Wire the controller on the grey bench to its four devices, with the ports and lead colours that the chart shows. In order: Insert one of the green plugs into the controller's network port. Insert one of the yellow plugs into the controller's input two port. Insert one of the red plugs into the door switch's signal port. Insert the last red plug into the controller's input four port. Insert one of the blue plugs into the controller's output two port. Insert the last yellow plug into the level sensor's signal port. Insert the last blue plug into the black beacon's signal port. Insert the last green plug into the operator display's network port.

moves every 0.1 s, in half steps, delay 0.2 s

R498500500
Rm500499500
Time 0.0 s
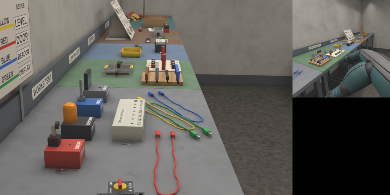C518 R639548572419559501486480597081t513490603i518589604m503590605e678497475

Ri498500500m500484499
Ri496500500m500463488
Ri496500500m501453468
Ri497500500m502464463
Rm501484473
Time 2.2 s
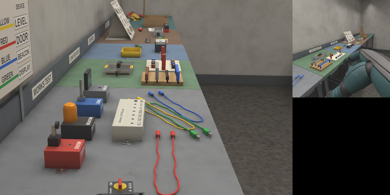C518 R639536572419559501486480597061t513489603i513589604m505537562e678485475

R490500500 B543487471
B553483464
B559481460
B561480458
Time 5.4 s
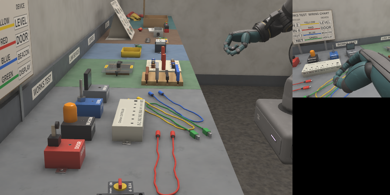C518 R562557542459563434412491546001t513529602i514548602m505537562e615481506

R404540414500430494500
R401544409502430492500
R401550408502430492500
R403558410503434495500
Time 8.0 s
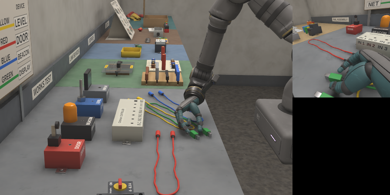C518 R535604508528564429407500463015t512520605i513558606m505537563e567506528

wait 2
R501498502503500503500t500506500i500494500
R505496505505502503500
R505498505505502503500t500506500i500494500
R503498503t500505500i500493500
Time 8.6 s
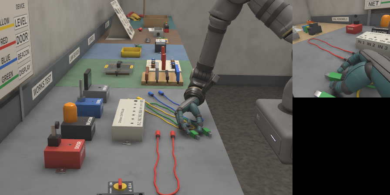C518 R535605508528565430407500463009t512524605i513554606m505537563e567505528

R500500502502500500500t500504500i501494500
hold
Rt501509497i502490496m500500499
Rt502519493i503481492m500500497
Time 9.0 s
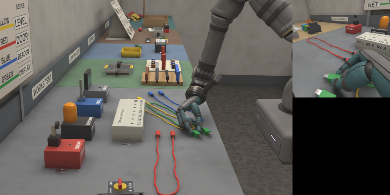C518 R536604509527567430407500464004t512526605i513550606m505537563e568505528

Rt503526488i505475487
Ri505476488m500500497
Rt503525489i505475488m500500497
Ri505475487
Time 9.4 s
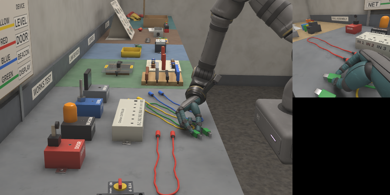C518 R536605509527567431407500464002t513528604i513549606m505537560e568505528

Rm500500497
hold
hold
R500474500m500500498
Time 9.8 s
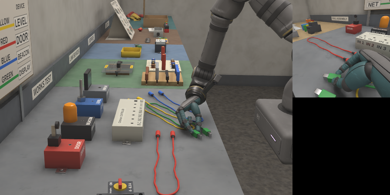C518 R536605509527567431407500464002t513528604i513548606m505537556e568505528

R500444500
R500400500
R498370500502500500500m500500498
R495354505513504505500
R489356510528508511500
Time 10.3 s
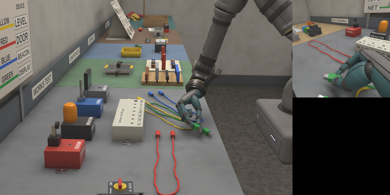C518 R536594509527567431407500464002t513528604i513548606m505537555e575496523

R479372519546512515500
R469390527557514518500
R456412536565516520500
R450430543567518519500
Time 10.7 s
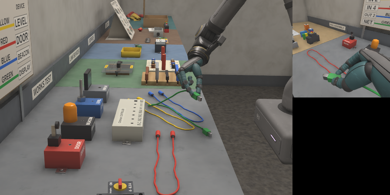C518 R533572511519580443405500468002t513528604i514548606m505537553e596483511

R442450550569518519500
R438464553570520517500
R433478555572518516500
R433488555571518512500
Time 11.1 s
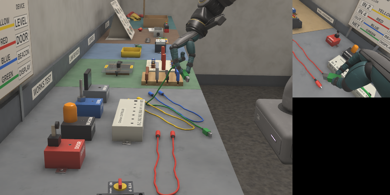C518 R525561519506597477402501478002t513528604i514548606m505537553e609481505

R435496554567516511500
R438500549562516509500
R443506546556514508500
R446510542552512505500
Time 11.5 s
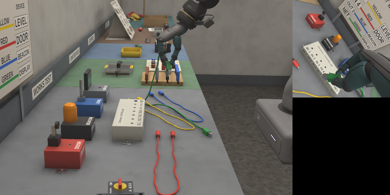C518 R514559530499599516401501489002t513528604i514548606m505537553e607481504

R447516540549512504500
R443526546547512501500
R435546556549512502500
R431572561545512501500
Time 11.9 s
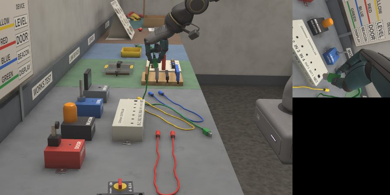C518 R505560538499590545400501496002t513528604i514548606m505537553e599482506

R439602555531508501500
R456616543516504502500
R477604527
R492578515
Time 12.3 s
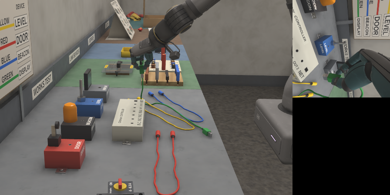C518 R495572547502578563400500502002t513528604i514548606m505537553e581489508

hold
R501520502t504525489m500501499
hold
hold
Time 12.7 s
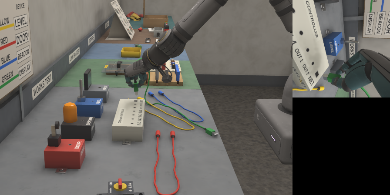C518 R493584549501577564400500503002t513528604i514548606m505537553e574493509

hold
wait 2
Rt503523490i504477489
Rt503521492i504479491
Rt503519493i503481492
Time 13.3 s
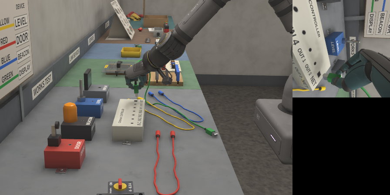C518 R493585549502577564400500503002t513528604i514548606m505538552e574493509

Rt503517494i503482493
Rt502516494i503483493
hold
Rt501515495i501484493
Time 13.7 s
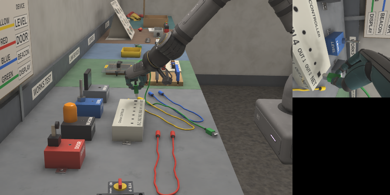C518 R493585550502577564400500503003t514528604i515549606m505538552e574493509

Ri502484494
Ri503485494
hold
Rt502514495
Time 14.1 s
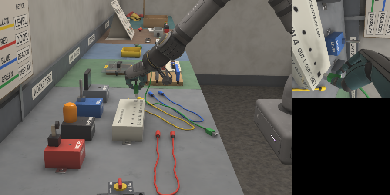C518 R493585550502577564400500503003t514528604i513549606m505538552e574493509

R499506504500496502500
R499516506501492504500
R501522504501492504500t501514495
R500520502501494504500
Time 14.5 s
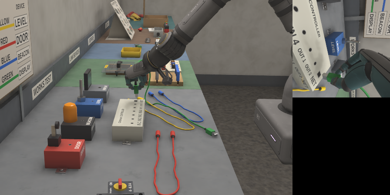C518 R493585550500577564400499501003t514528604i515549606m505538552e574493509

R500516500
R500514502
R500512502
hold
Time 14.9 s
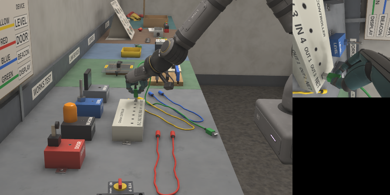C518 R493589550497576565400497498003t514527604i515548606m505538552e572494511

hold
hold
hold
R503506503499500504500t502518493i502482492m500500501
R505512503500500510500t503529486i504472484
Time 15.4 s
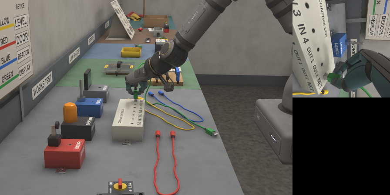C518 R492589550497576565400497498003t514528604i515548606m505538552e572495511

R505516503499500514500t505537479i507465476
R503520503499500514500i507464476
R501520502499500512500
R502522500499500512500
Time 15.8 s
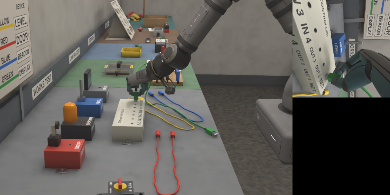C518 R493591550491576565400490498002t513529604i513548605m505538553e572495513

R501524504500500510500
R501524504500500510500
R500522506499500506500t507535480m500500499
hold
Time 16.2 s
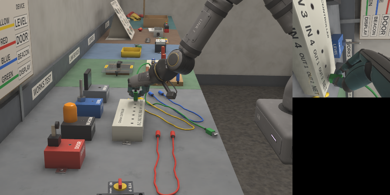C518 R493592549486575565401483498001t511530603i513549606m505538553e571496515

hold
hold
hold
R500518506
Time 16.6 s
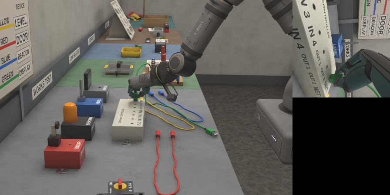C518 R493592549484575565402481498000t510531603i513550606m505538552e571497515

R501520504
R501522504
R501524504
hold
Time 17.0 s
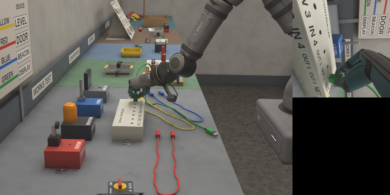C518 R493593549484574565402481498000t509531603i513550606m505538552e570497515

hold
hold
R498516508
hold
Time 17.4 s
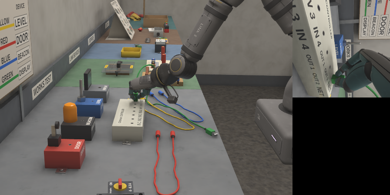C518 R493594549484574565402481498000t507532602i514547605m505538552e570497516

hold
hold
R500516506
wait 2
R499510506t511533481i509464475
R499504506
R499496506
R499490506
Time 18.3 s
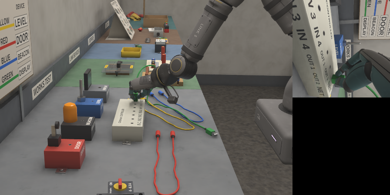C518 R493594549484574565402481498000t507533602i513547606m505538552e570497516

R499490506
R499490504
hold
hold
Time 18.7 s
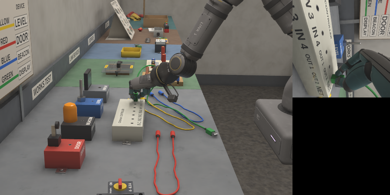C518 R493593549485575564402482498000t508533602i514547606m505538552e571496515

R500498500500500500500
hold
hold
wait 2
R500500500500500500500
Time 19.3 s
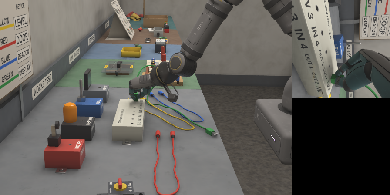C518 R493593549485576564402482498000t508533602i514547606m505538552e571496516

hold
hold
hold
R500500500500500500500
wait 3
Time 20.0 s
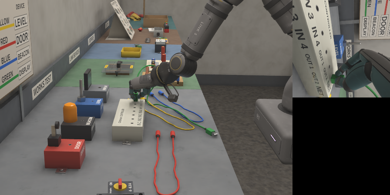C518 R493593549484576564402482497000t508533602i514547606m505538552e571496516

R500498502t506524489i505473485
R500496502t502507498i501491497
R499494504502502499500t500499500i500501500
Rt500499500i500502500
R499494504t501499500i500503500
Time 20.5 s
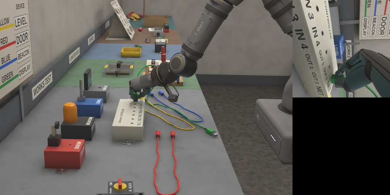C518 R493593549484576564402482497000t507531603i514547606m505538552e571496516

R499496504500502500500t500498499i499504500
Rt501494500i499509500m500500502
Rt503492501i498511500m500500503
Rt504494501i498511500m500499506
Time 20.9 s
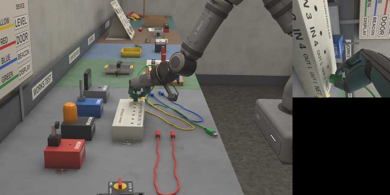C518 R493592549485575564402482498003t508528603i514549605m505538553e571496515

Rt503497501i498505500m500499504
Rt502499501i500499500m500498504
Rm500499503
R500502500m500499503
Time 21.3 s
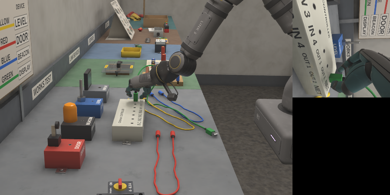C518 R493592550485575564402482498012t512522604i513558605m505536559e571496515

Rm500500502
R500500498i500499500m500500502
R502486490m500501501
R505466479m500501501
R507442471t501500500m500501501
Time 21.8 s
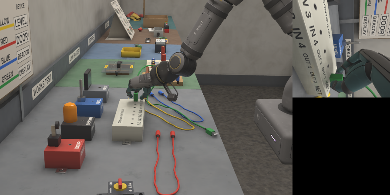C518 R494592549485575564402482499011t512522604i513557605m505536561e572496515

R508426469
R506428477
R503444486
R501468496
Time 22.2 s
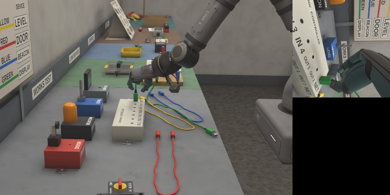C518 R495582544485575564402482498012t513522605i513556605m505537562e579490511

hold
R498496501
hold
hold
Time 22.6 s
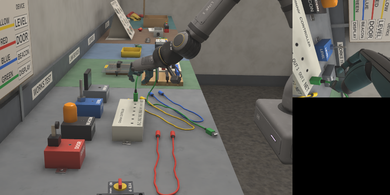C518 R495578544485575564402482498012t513522605i513556605m505537562e582489510

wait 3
R500500502
hold
hold
R501476504t500498500i500502500
R501454513500498500500
R502430544497490497500
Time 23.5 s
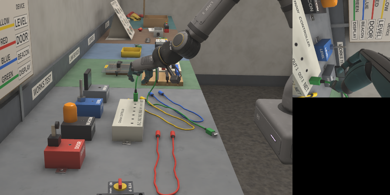C518 R495577544485575564402482498012t513522605i513557605m505537562e582488510

R502424575492480492500
R503438596491476487500
R505462598491474487500
R506484592491476485500
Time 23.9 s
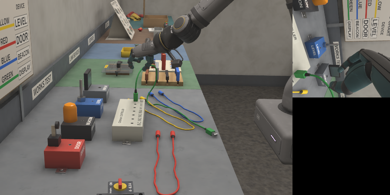C518 R495566553482578560402485490015t513520605i513558605m505537562e589485511

R508502601491476485500
R507514615490472483500
R507534621490470483500e499550619
R506564609489468485500e484560605
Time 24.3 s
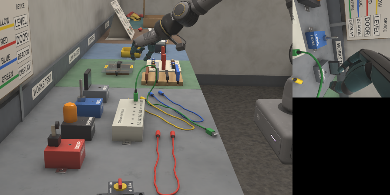C518 R496565569481582554403493476015t513520605i513558605m505537562e591488524

R504584577493472488500e472560580
R502584544496482493500e472548555
R500562518e480532530
R501534504
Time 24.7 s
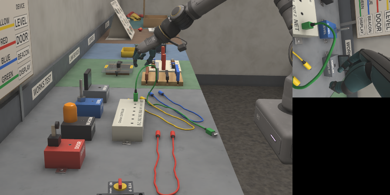C518 R497577584480586546408499461015t513520605i513558605m505537562e588497540

R500514500
hold
hold
hold
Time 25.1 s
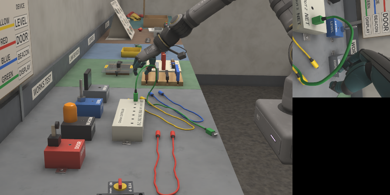C518 R497581584480587546408500461015t513520605i513558605m505537562e587499541

R503522505500496500500
R506548508500494500500
R511584513500490500500
R513604515500488500500
R511600515500488500500
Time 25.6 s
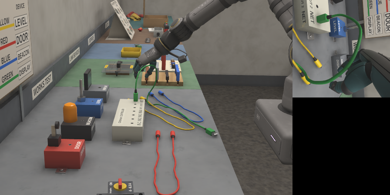C518 R498588586479586545409500458015t513520605i513558605m505537562e588503546

R507582512
R502560507500496500500
R501546504
R500528502
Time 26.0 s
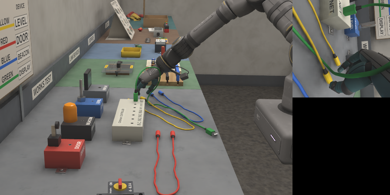C518 R499603588476587544412500453015t513520605i513558605m505537562e588513555

hold
hold
hold
hold
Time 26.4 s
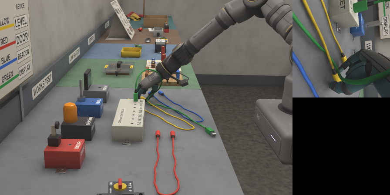C518 R499606588476587544412500453015t512520604i513558605m505537562e588516556

Rt501503500i500498500
Rt501506500i500496500
hold
R498502500t501505500i500495500
Rt500505500i500495500
Rt501505500i501495500
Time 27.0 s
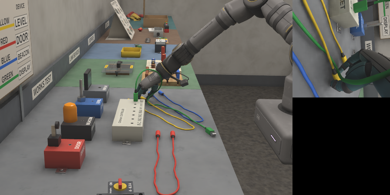C518 R499606588476586544412500453009t512525605i513555605m505537562e588516556

Rt501505500i501494500
Rt501505500i501493500
Rt500501499i500497499
Rt501512496i502486495m500500499
